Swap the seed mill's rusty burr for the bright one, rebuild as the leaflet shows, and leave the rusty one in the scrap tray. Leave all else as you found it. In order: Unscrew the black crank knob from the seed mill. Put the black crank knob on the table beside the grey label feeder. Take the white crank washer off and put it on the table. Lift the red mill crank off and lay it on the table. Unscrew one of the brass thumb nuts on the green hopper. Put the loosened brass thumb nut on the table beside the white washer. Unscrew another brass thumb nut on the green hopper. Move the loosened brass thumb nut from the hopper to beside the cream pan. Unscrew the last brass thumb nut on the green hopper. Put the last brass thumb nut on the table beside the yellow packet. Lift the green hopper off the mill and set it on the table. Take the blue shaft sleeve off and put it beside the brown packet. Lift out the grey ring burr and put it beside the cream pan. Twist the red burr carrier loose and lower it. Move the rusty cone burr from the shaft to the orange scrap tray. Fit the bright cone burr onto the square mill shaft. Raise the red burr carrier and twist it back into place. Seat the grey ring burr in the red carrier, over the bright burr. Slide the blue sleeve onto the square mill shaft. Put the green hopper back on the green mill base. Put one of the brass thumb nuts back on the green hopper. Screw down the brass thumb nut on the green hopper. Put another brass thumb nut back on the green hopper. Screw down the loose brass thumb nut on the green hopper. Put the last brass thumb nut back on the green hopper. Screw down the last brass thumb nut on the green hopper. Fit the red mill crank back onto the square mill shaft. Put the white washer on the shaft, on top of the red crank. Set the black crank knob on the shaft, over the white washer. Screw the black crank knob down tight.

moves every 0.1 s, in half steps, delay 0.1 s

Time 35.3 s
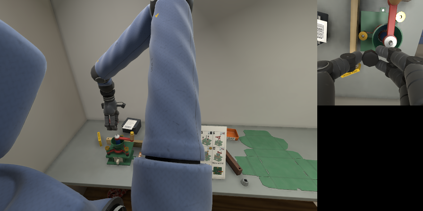C530 R429646428500600499493499400023t500474676i515519678m485521678e503496371

R466564567e473586562
R468566565e488604567
R468568565e486610564
R468566567e482612558
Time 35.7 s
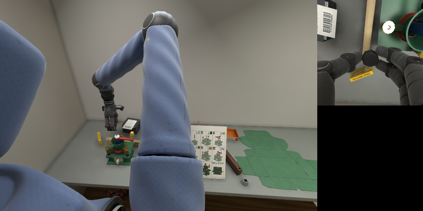C530 R422661443500600499493499400023t500474676i515519678m485521678e498517385

R468566565e477614553
R468568565e470612544
R468568565e465616539
R469562561e466614533
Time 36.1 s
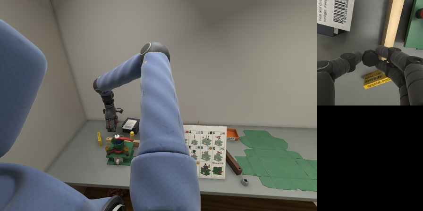C530 R415676458500600499494499400023t500474676i515519678m485521678e492541395

R475558553e462604525
R481548538e464576515
R488540525e473558509
R492530514e483550507
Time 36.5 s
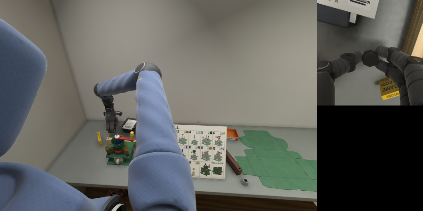C530 R411688468500600499494499400023t500474676i515519678m485521678e485557398

R495526507e493548507
R498518502
R500514500
R500510498
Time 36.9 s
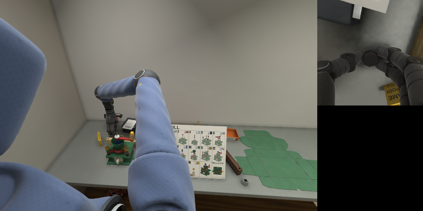C530 R410693469500600500494500400023t500474676i515519678m485521678e485564399

R498504498
R498500498
hold
hold
Rt500505499i500496499m500495499
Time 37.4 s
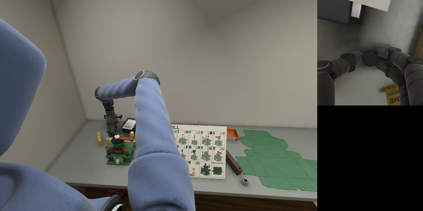C530 R410694469500600500494500400023t500474676i515519678m485521678e485564399

Rt500501500i500499500m500499500
Rt500498500i500502500m500502500
R500500498t500497500i500503500m500503500
Rt500496500i500504500m500504500
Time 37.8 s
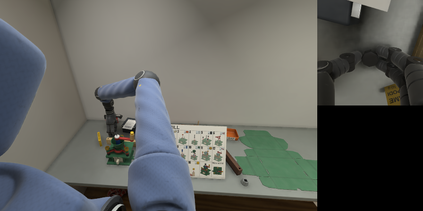C530 R410694469500600500494500400027t500472676i515521678m485523678e485564399

Rt500495500i500509500m500507500
Rt500497500
Rt500499500
Rt500501500i500502500
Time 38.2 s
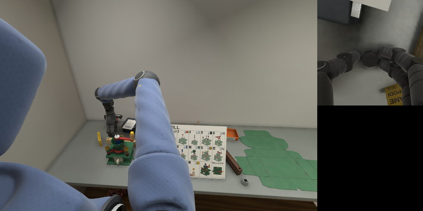C530 R410694469500600500494500400038t500468677i515529678m485529678e485564399

hold
R500494498
R500488498
R500478498
R501468496
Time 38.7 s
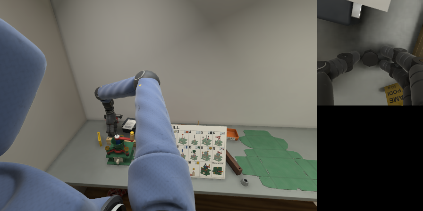C530 R410693469500600500494500400038t500469677i515529678m485530678e485563399

R504452489
R508438478
R517428460500500502500
R526426442499500504500
